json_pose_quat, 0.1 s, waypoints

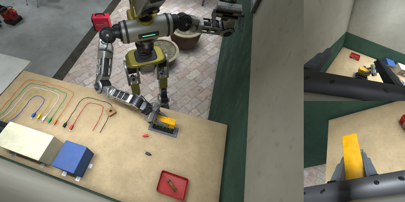R 522 -16 125, 41 65 -64, 84 -54 0, 36. L 330 314 537, 89 -41 -22, -40 -91 9, 110. Base. Camera 930 -175 1053, -51 11 -85, 24 97 -2
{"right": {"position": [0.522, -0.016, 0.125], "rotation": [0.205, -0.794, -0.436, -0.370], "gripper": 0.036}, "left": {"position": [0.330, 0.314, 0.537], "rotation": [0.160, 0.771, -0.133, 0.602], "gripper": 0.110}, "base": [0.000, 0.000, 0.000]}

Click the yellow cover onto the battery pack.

{"right": {"position": [0.521, -0.014, 0.091], "rotation": [0.206, -0.795, -0.436, -0.367], "gripper": 0.000}, "base": [0.000, 0.000, -0.001]}
